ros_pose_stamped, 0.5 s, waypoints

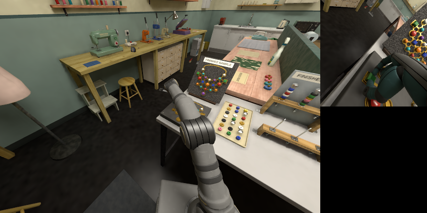R 634 137 35, 0 0 -100, 86 -51 0, 7, tips 15 25 90, 16 51 92, 5 38 53. Base. Head 8 42. Camera 39 171 528, 73 10 -68, 14 -99 0
pose: {position: {x: 0.6341, y: 0.1372, z: 0.0352}, orientation: {x: -0.870, y: -0.493, z: -0.002, w: 0.002}}
gripper: {position: 0.0071}
thumb: {thumb_x: 0.0151, thumb_y: 0.0247, thumb_z: 0.0904}
index: {index_x: 0.0156, index_y: 0.0510, index_z: 0.0920}
middle: {middle_x: 0.0052, middle_y: 0.0378, middle_z: 0.0526}
base: {forward: 0.0000, left: 0.0000, turn_left: 0.000}
head: {pan: 0.140, tilt: 0.731}

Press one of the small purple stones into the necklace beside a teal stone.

pose: {position: {x: 0.6122, y: 0.1245, z: 0.0612}, orientation: {x: -0.880, y: -0.474, z: 0.000, w: 0.002}}
gripper: {position: 0.0144}
thumb: {thumb_x: 0.0140, thumb_y: 0.0207, thumb_z: 0.0903}
index: {index_x: 0.0145, index_y: 0.0575, index_z: 0.0920}
middle: {middle_x: 0.0052, middle_y: 0.0368, middle_z: 0.0576}
base: {forward: 0.0000, left: 0.0002, turn_left: 0.000}
